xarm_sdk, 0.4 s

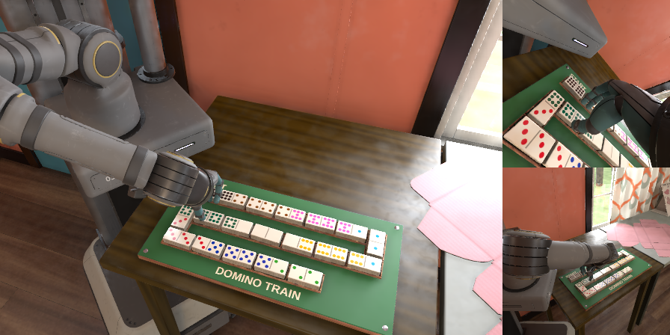R 322 84 57, 0 0 -100, -61 79 0, 34, tips 12 16 105, 17 63 106, 3 63 105. Base. Camera 768 -93 637, -60 37 -71, 54 84 -2
arm.set_servo_cartesian([321.9, 84.0, 57.0, -179.9, 0.1, -142.4])
arm.set_gripper_position(356)
arm.move_thumb(12.2, 16.4, 104.7)
arm.move_index(17.3, 62.7, 105.6)
arm.move_middle(3.0, 62.8, 105.2)
base.move(0.0, 0.0, 0.0)

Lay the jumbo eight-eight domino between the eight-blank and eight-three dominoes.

arm.set_servo_cartesian([320.0, 83.6, 128.3, -179.9, 0.0, -142.4])
arm.set_gripper_position(709)
arm.move_thumb(12.2, -0.4, 104.8)
arm.move_index(17.3, 78.5, 105.6)
arm.move_middle(3.0, 78.9, 105.3)
base.move(0.0, -0.1, 0.0)
